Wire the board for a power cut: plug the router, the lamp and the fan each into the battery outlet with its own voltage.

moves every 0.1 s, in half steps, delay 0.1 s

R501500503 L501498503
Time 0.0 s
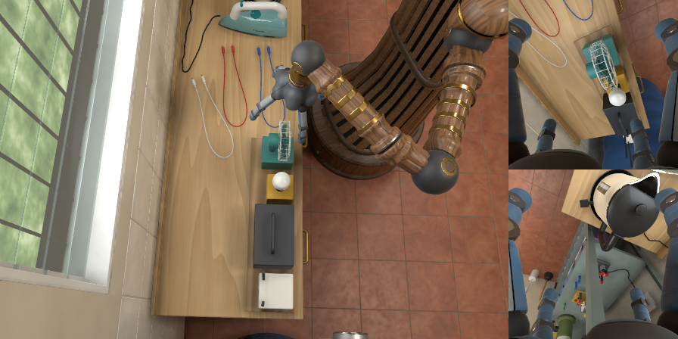C572 R521803596495600498406496535195t500390679i609500679m500609679r391500679e514737495 L520800402492600504593506535195t500610679i610500679m500390679r390500679e607756339

Li503500499r497500499
Li513500495r487500495
Li523500489r477500489
Li529500483r471500483
Li522500484r478500484
Li511500491r489500491
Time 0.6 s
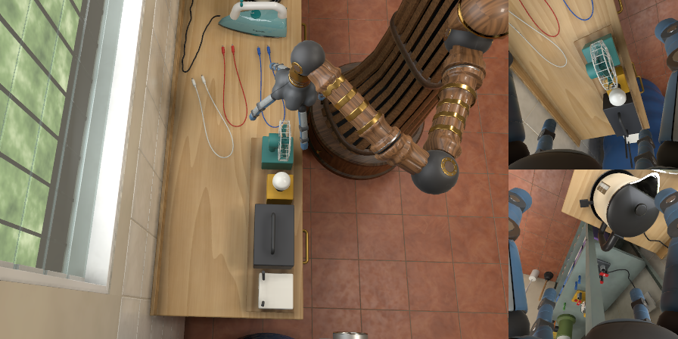C572 R521803596495600498406496535195t500390679i609500679m500609679r391500679e514737495 L520800402492600504593506535195t500610679i638500665m500390679r362500665e607756339

Li505500496r495500496
hold
Li506500495m500501500r494500495
L505506518t500494500m500506500
L506516540t500488500m500512500
L511524566t500489500m500512500
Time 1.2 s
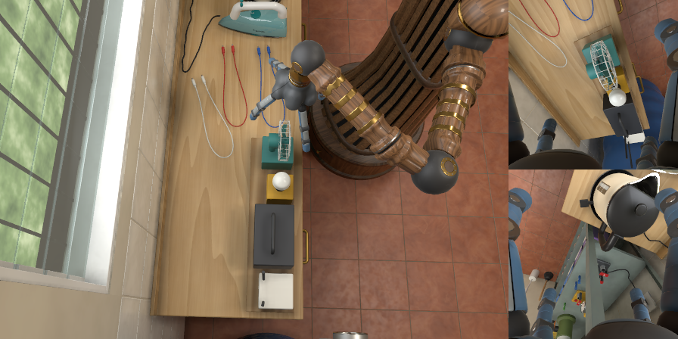C572 R521803596495600498406496535195t500390679i609500679m500609679r391500679e514737495 L521800403492600504593506535195t500608679i645500658m500393679r355500658e606757339

L517530587t500491500m500511500
L520534596t500494500m500511500e451508522
L518538596t500495500m500511500e448508525
L514542595504500501500t500495500m500511500e447516527
L506546592510502503500t500493500m500511500
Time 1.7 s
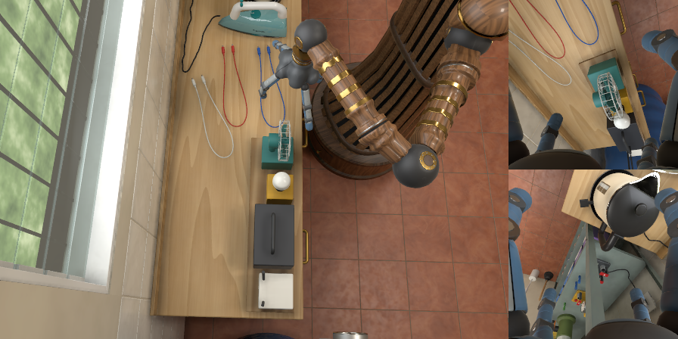C572 R521803596495600498406496535195t500390679i609500679m500609679r391500679e514737495 L524809425491600503593507535161t500592679i646500657m500412679r354500657e595758344

L501546584513502504500t500492500m500512500
L497546575516502503500t500492500m500512500
L494538559516502503500t500492500m500512500
L494530546513502504500t500492500m500512500
L495518528510502503500t500492500m500512500
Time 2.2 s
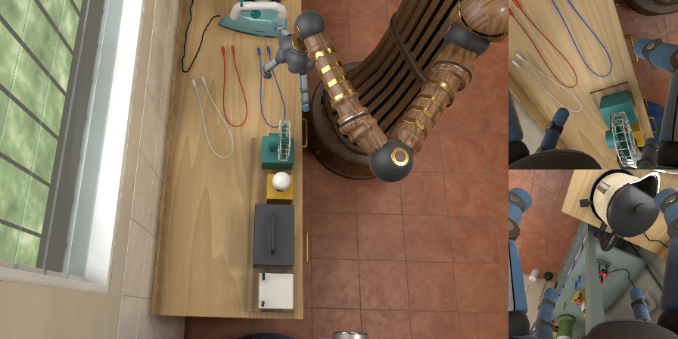C572 R520803596495600498406496535195t500390679i609500679m500609679r391500679e514737495 L523822447489598514594505535131t500581679i646500657m500430679r354500657e584769350

L498506512t500492500m500512500
Lt500491500m500512500
Lt500489500m500512500
Lt500488499m500513496
Lt500488499m500513491
